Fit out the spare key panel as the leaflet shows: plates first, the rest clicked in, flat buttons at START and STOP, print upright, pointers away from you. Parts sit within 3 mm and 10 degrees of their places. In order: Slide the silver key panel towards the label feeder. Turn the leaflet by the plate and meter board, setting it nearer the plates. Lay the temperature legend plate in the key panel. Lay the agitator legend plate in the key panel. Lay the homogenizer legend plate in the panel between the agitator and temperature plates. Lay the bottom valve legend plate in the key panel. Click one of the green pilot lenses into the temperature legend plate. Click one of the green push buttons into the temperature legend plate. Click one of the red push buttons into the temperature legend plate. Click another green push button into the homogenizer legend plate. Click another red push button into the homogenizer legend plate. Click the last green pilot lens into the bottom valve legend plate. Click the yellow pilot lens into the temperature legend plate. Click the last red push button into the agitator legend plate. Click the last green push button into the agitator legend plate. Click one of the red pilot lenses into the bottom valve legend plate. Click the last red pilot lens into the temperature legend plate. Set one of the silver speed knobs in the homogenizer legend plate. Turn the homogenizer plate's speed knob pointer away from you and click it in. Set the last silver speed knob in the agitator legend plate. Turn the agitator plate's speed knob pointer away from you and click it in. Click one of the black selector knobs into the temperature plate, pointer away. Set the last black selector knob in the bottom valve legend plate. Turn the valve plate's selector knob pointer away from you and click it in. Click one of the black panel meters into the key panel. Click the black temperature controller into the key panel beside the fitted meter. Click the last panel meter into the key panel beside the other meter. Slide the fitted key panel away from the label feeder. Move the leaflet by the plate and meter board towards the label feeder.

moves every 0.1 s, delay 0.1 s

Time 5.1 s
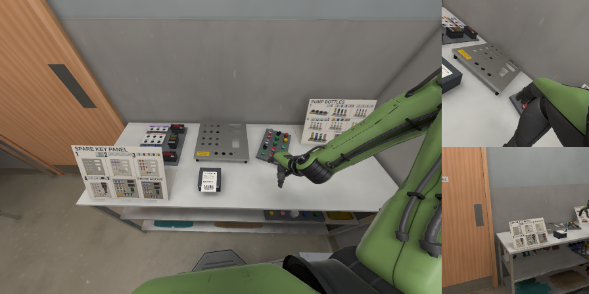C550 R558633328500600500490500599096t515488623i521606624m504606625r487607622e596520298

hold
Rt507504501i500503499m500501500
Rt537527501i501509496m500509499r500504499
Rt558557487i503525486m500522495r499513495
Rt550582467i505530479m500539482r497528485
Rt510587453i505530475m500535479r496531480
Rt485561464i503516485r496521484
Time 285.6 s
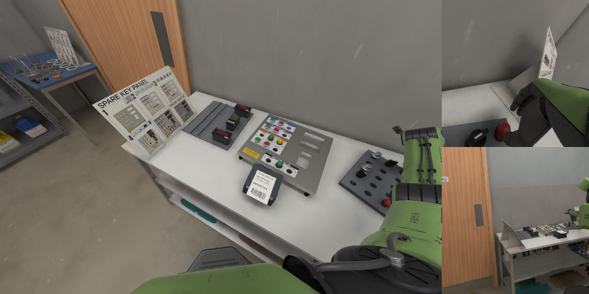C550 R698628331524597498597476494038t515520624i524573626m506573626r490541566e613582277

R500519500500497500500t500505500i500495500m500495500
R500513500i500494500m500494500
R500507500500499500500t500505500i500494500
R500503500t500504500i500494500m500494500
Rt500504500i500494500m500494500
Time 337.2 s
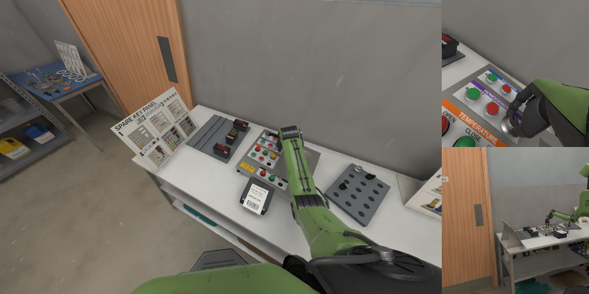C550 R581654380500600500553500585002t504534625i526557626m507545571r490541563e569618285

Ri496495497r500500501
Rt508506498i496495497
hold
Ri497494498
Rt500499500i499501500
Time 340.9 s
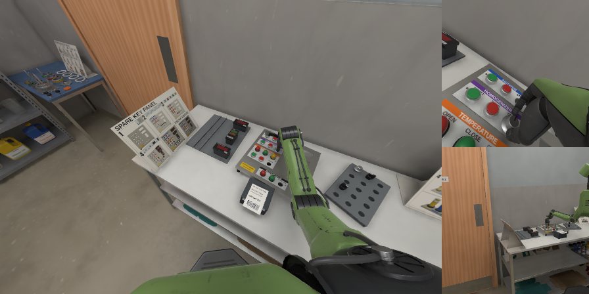C550 R581654380500600500553500585014t514527625i517567625m507544574r490540566e569618285

R500499500i499501500
R500498500
R500495500499500500500
R499491500
R499489500500501500500
R500492499
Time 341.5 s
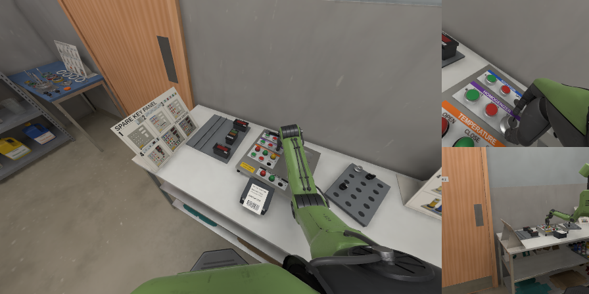C550 R581652380500600500553500585016t515525625i515569625m507544574r490540566e569617286

R500496498
R500498499
R500499500
hold
Rt500502500i500499500
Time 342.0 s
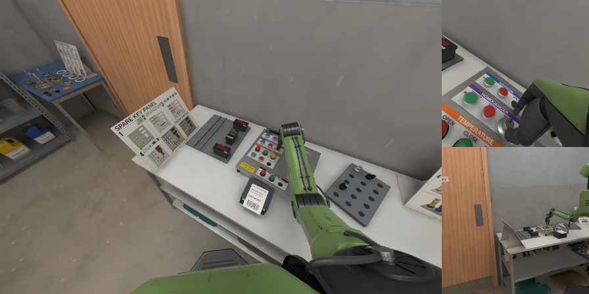C550 R581650379500600500554500584016t515525625i515569625m507544574r490540566e570617286

Rt500506500i500495500
Rt500506500i500495500
R500501500t500506500i500495500
Rt500505500i501494500
R500500500t500505500i501494500
Rt500505500i501494500
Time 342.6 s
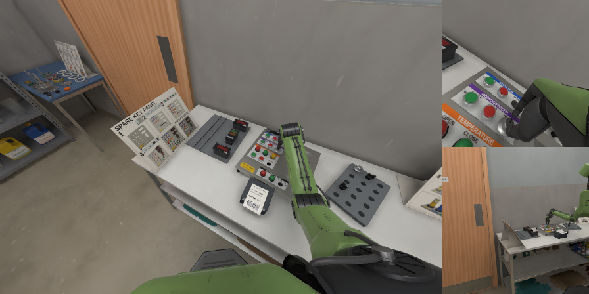C550 R581650379500600500554500584006t515533625i515562626m507544574r490540566e570617286

Rt499505500i500494500
Rt499505500i500494500
Rt500506500i501494500
Rt501503499i501496499
Rt501508497i501491497m500500499r500500499
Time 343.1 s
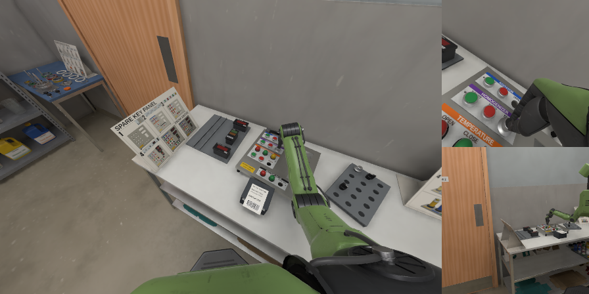C550 R581650379500600500554500584000t515540625i517553626m507544574r490540566e570617286

Rt501513495i502487495m500500497r500500497
R500501500t500505499i500499500
Rt500504499i500501500
R500501500i500502500m500499501r500500501
R499502500t500505499i500499500
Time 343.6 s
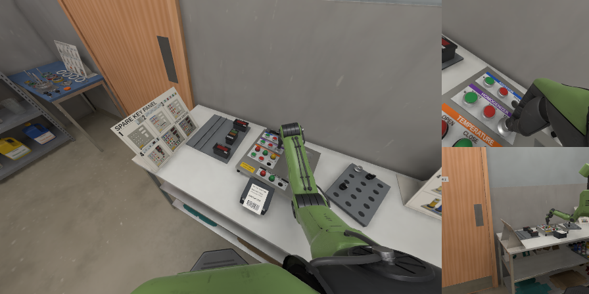C550 R581650380500600500554500584000t514539625i517550625m507544571r490540563e570617286

R500505500t501503499i500501500m500500502
R500508499500499500500t501505499i500500499r500500501
R501511499t501508498i501495498m500500499r500500499
R501515499t501511497i502491497m500500497r500500498
R502518499r500500497
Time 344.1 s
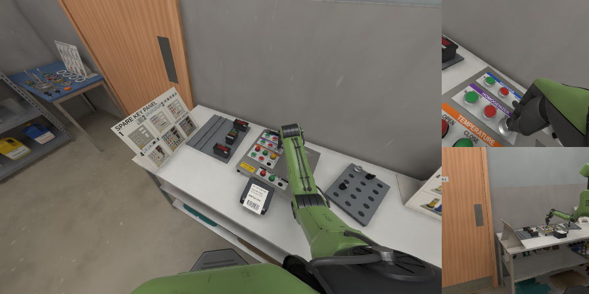C550 R581651381500600501553499585000t514540625i517552625m507544573r490540565e570618287

R502520499m500500497r500501498
R502521498t502513497i501491497r500501498
Rt502514496i501490497m500500498r500501498
Rt502515495i501490496m500500498
Rt502516495i501489496m500500497r500500498
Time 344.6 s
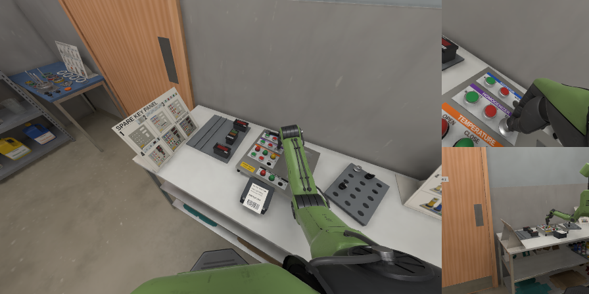C549 R582652381500600503553498585000t514540626i518549625m507544569r490541561e570618287

Rt503518494i502488495r500501498
R503513498
R502503498497501500500t503520493i502486494m500501498r500501498
R501493500r500501498
R501483500499502500500m500501498
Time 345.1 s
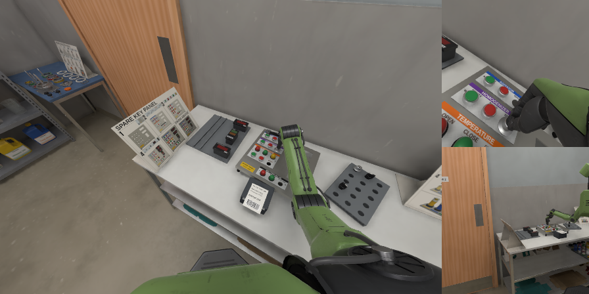C550 R581651380500600500554500584000t514541625i520549625m507544565r490543558e570618286

R509474499499503499500t503514495i500489495m499500500r500499500
R520472497498506498500t503500498i498501499m500499504r500498504
R533474498497508497500t502486500i496516501m500499509r500499505
R543477499497510497500t501482500i495520500m500499509r500499506
R549478498497511496500r500499505
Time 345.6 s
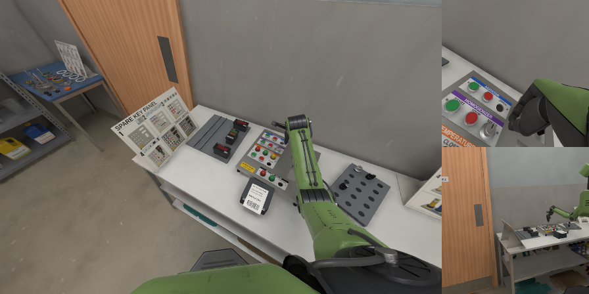C550 R589640379503600498560500580000t514539624i518553625m507543568r490541560e574613289

R551478496497511497500r500499504
R551478494497511497500
R551477493498512497500
R550477492498512498500
R549477491498511499500
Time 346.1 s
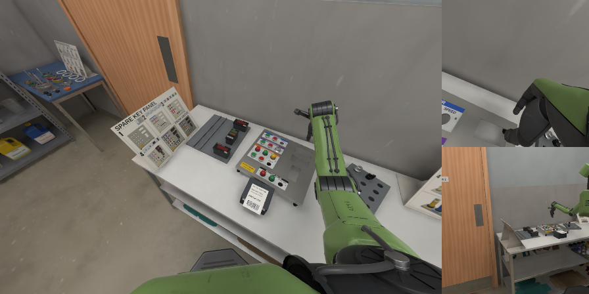C550 R618627376507599491577500564018t515523625i515570625m506543574r490541566e587599295

R549477489499510499500
R549476488500510499500
R548475486500510500500
R547475485501510500500
R547476483502509500500
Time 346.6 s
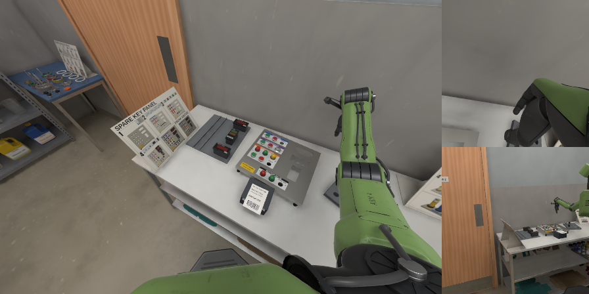C550 R644614370505599488588501548018t515523625i515570625m506543574r490541566e596584297

R546476482502509501500
R546476480503508501500
R545477478503507501500
R543479477504507501500
R539480478505506501500
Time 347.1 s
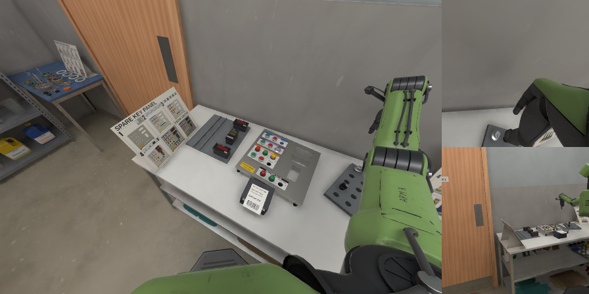C550 R668602360501600492594502534018t515523625i515570625m506543574r490541566e604569295

R533483480505505500500
R527486483505504500500
R517491489
R507496496
R501499500
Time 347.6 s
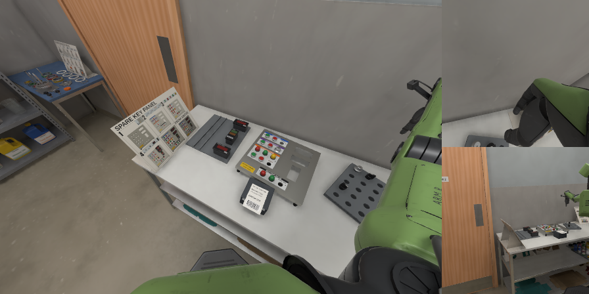C550 R682595352499600500596501528018t515523625i515570625m506543574r490541566e608561292

hold
hold
R500501500
R500504500e500505500
R499510500e500510500
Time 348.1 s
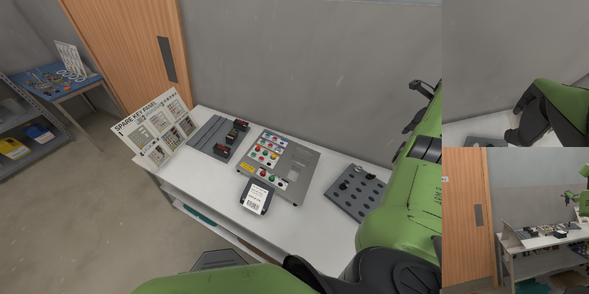C550 R682595352500600500596500528018t515523625i515570625m506543574r490541566e609561292

R499515500e500516500
R500519500e500519500
R500523500e500521500
R500525500e500522500
R499525500e500522500
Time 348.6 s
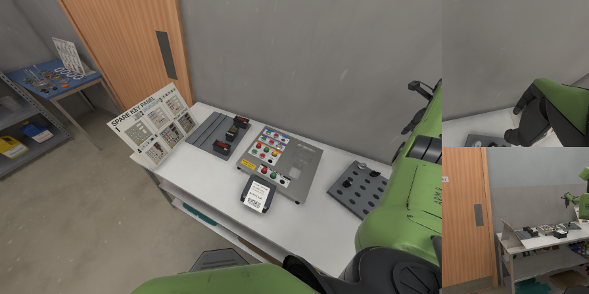C550 R682596352500600500596500528018t515523625i515570625m506543574r490541566e608563292

R499522500e500521500
R500520500e500521500
R500520499e500521500
R500521499e500522500
R499522500e500522500
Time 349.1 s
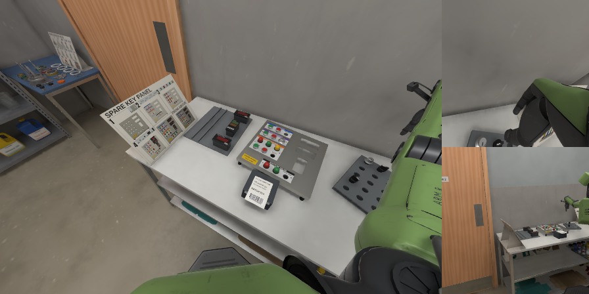C550 R682597352500600499596500528018t515523625i515570625m506543574r490541566e608563292

R499521500e500522500
R499521500e500522500
R500522499e500522500
R500523499e500522500
R500522500e500522500
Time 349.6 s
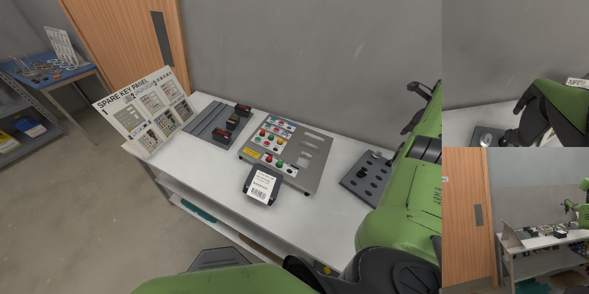C550 R682597352500600499596500528018t515523625i515570625m506543574r490541566e608563292

R499521500e500521500
R499521500e500521500
R499521500e500521500
R500521500e500521500
R500521500e500521500
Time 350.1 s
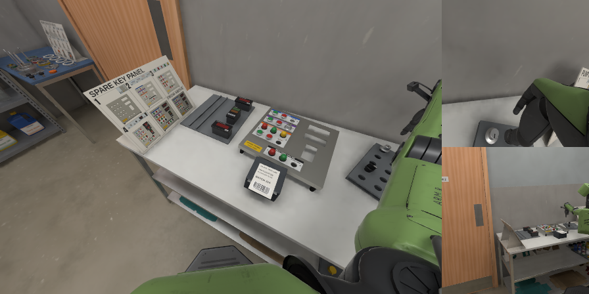C550 R682597352500600499596500528018t515523625i515570625m506543574r490541566e608563292

R500521500e500521500
R499520500e500521500
R499520499e500521500
R500518499e500521500
R500514500e501519500
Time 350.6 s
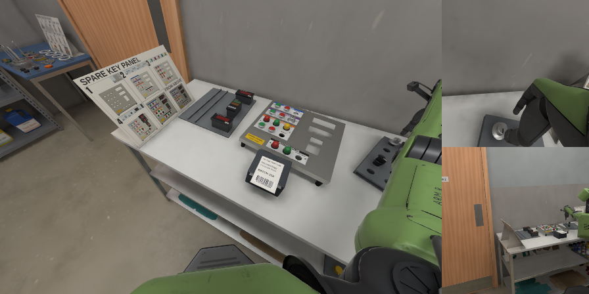C550 R682597352500600499596500528018t515523625i515570625m506543574r490541566e608562292

R500509500e500512500
Re500505500
hold
hold
hold
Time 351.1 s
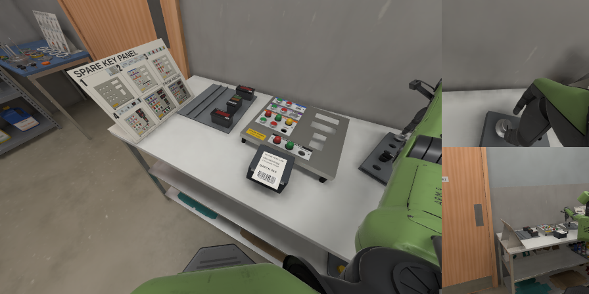C550 R682595352500600500596500528018t515523625i515570625m506543574r490541566e609561292

R500508501500501500500
R500514501501502500500
R500515501500503500500
R500512501500502500500t500506500i500496500
R499508500t500507500i500495500
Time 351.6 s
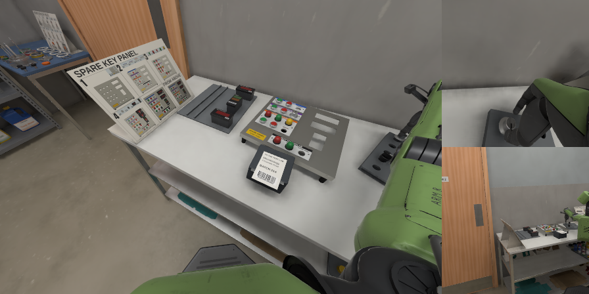C550 R682600352500600500597500525018t515523625i515570625m506543574r490541566e608563292

R499505500t500507500i500495500
Rt500506500i500495500
R500501500t500506500i500495500
Rt500503499i500498499
Rt501508497i501493497m500500499r500500499
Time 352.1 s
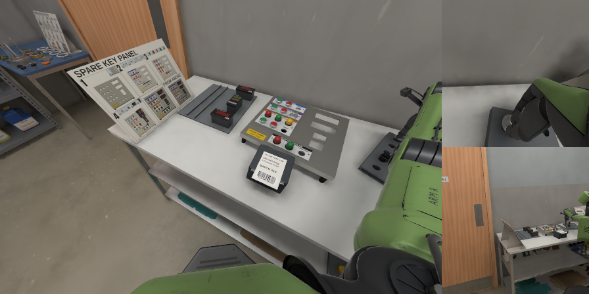C550 R682602352500600500597500525008t515531625i515565626m506543574r490541566e608563293

Rt501513495i502487496m500500497r500500497
Rt501515495i502486496
Rt501514496m500500497r500500497
R499497500m500500497r500500497
R500491500m500500497e500493500
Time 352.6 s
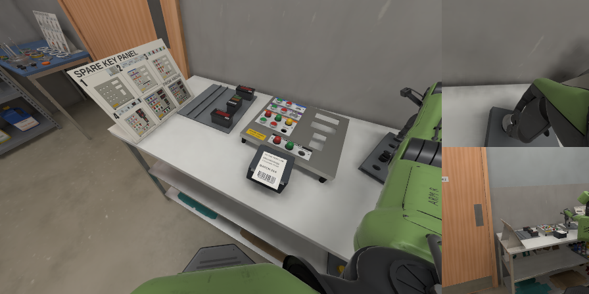C550 R682602352500600500597500525007t515532624i515564625m506543571r490541562e608563292

R500484500m500500497r500500497e500485500
R500477500e500479500
R499473500m500500497r500501497e500478500
R500474500e500478500
R500477500500501500500m500500497r500501498e500479500
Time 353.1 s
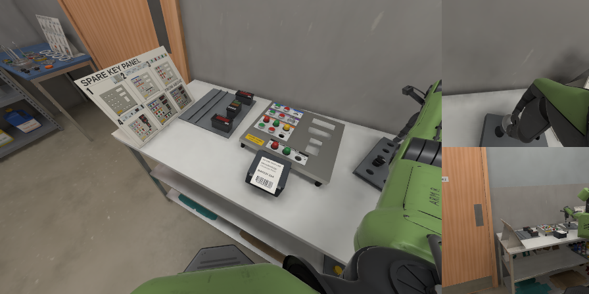C550 R682600352500600500597500525007t515532624i515564625m507544566r490541558e608564292

R500478500e500478500
R500477500e500477500
R500476500m500501499r500501499e500477500
R500477500e500477500
R500477500e500477500
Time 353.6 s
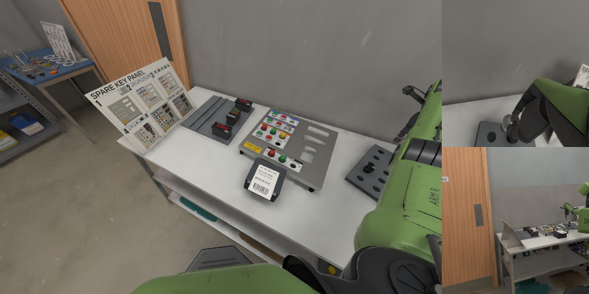C550 R682600352500600500597500524007t515532624i515564625m507544563r490542556e608565292

R500476500e500477500
R499477500e500477500
R499477500e500477500
R500478501e500477500
R500481501e500477501
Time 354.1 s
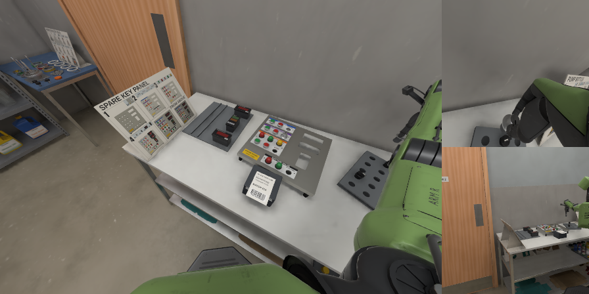C550 R682601352500600500597500524007t515532624i515564625m507544563r490543556e608565292

R500487500e499483501
hold
hold
hold
hold
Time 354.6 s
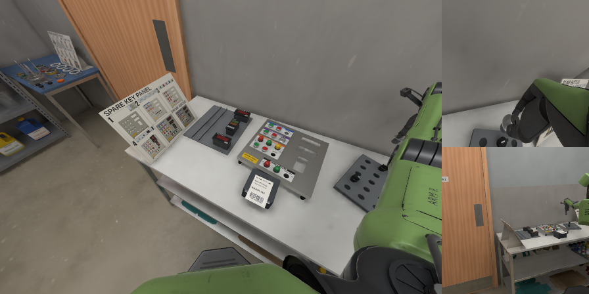C550 R682602352500600500597500524007t515532624i515564625m507544563r490543556e608564292

R499498500
hold
R492499505499498500500
R483501512498496500500
R472504520497494500500
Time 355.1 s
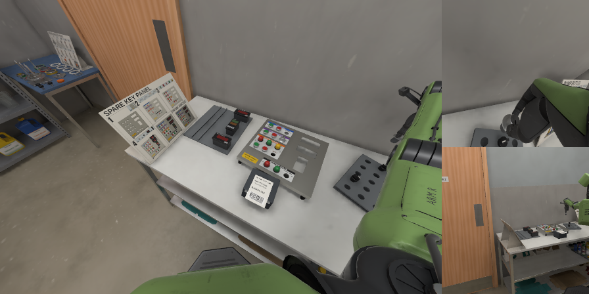C550 R680602354500600499597500526007t515532624i515564625m507544563r490543556e608564293

R464507525496493500500
R458508527496492500500
R455507527497491499500
R454506525498491499500
R452506523498490500500
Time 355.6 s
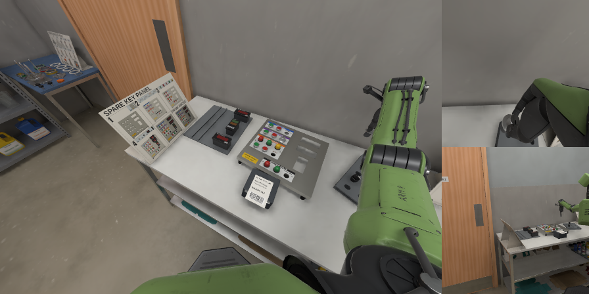C550 R660606367502600493592501539007t515532624i515564625m507544563r490543556e601573297

R452506522499490500500
R452506522499489500500
R452508521500489500500
R452509521501489500500
R452511520501489501500
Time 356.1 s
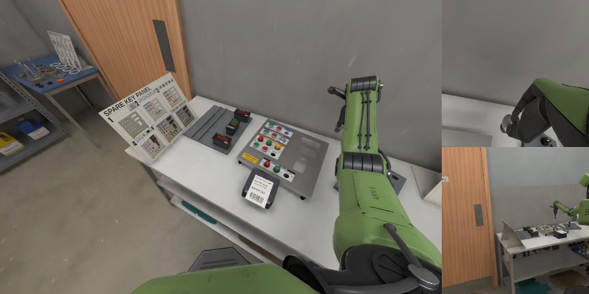C550 R635610378504600492583501556007t515532624i515564625m507544563r490543556e592584300

R452511519501489501500
R451512518502489502500
R451513517502489502500
R452514516502489502500
R454515514502489502500
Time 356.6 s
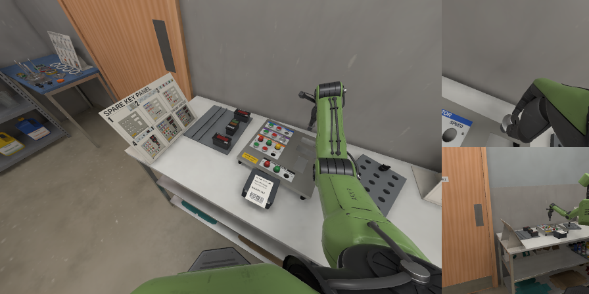C550 R607617388503600496568501573007t515532624i515564625m507544563r490543556e579594303

R459515511502491502500
R465514510502493502500
R474515507502494502500
R482515505501496501500
R491510502501498501500
